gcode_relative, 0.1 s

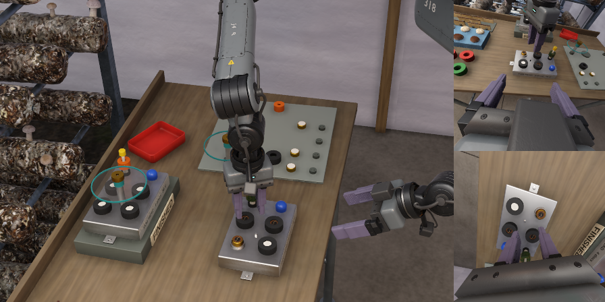R 432 -126 116, 0 -1 -100, 99 -12 0, 38. L 278 11 162, 66 -56 -50, -64 -77 0, 94. Base. Camera 798 893 1111, -24 -75 -61, -94 33 -5

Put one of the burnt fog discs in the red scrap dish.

T1 G91 G1 X7.6 Y4.4 Z-13.1
